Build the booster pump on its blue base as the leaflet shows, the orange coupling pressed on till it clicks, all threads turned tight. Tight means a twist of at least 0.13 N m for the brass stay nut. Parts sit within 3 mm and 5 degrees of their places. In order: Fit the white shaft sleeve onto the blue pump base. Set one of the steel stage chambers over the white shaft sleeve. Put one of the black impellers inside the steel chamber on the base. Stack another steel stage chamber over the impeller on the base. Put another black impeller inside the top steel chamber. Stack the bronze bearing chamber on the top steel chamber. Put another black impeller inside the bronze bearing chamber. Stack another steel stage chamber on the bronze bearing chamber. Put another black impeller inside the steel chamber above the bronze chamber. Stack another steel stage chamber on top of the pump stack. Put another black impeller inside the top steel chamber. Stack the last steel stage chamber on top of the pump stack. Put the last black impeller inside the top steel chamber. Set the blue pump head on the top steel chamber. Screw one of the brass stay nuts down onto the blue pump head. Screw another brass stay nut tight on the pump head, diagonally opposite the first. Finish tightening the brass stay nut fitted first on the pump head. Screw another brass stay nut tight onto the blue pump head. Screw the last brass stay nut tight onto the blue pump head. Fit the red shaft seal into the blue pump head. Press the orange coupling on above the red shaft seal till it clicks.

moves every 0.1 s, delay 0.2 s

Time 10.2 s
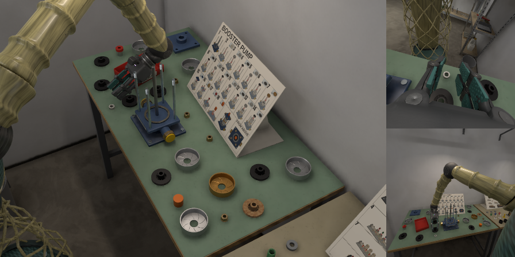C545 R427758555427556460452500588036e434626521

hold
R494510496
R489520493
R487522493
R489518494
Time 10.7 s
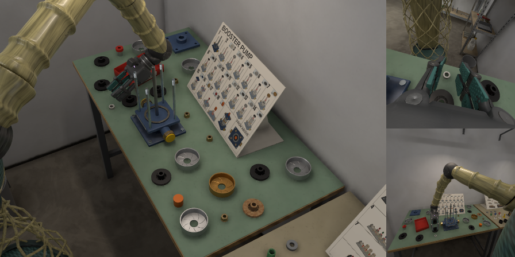C545 R425762553427556460452500588036e434629521

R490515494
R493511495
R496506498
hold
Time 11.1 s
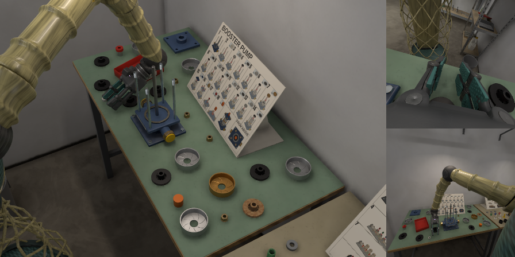C545 R421769551427556460452500588036e433632523

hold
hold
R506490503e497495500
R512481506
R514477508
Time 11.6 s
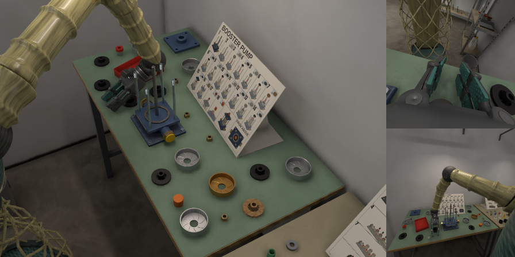C545 R422768551427556460452500588036e433632523

R512480507
R510485505
R507489504
R503493502
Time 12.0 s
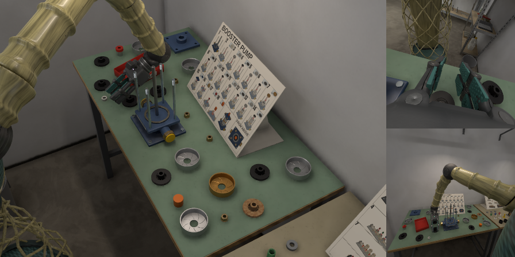C545 R427760554427556460452500588036e434627521

hold
R500500500
hold
hold
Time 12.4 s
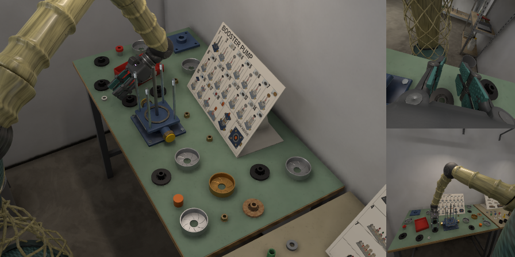C545 R428758554427556460452500588036e434626521

hold
hold
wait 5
R496481500500510500500
R492460501500521500500
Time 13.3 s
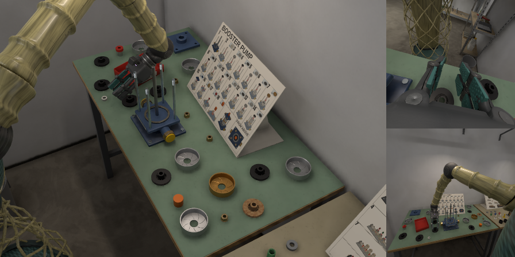C545 R428758555427556460452500588036e434627521

R489441500501529499500e506435467
R487433500500534500500e502426458
R487432501500535500500e499426453
R488438501500533500500e495433452
